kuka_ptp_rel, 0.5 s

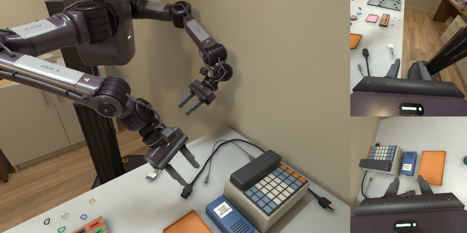R joints 94 123 -115 121 -31 -18 -62, 370 -541 184, 60 -19 -77, -60 -75 -28, 50. L joints 88 -17 -123 50 -35 72 -140, 364 -214 189, -73 -38 -56, -52 85 10, 44. Torso joints 791. Camera 351 -916 617, -3 83 -55, 100 2 -2

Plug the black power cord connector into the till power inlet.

R: PTP_REL {A1 3.41, A2 -11.74, A3 -7.71, A4 -3.73, A5 -5.46, A6 -12.08, A7 27.00}
L: PTP_REL {A1 -14.94, A2 1.53, A3 5.88, A4 -9.33, A5 2.30, A6 3.81, A7 5.18}
SET_torso({t1 -1.2})
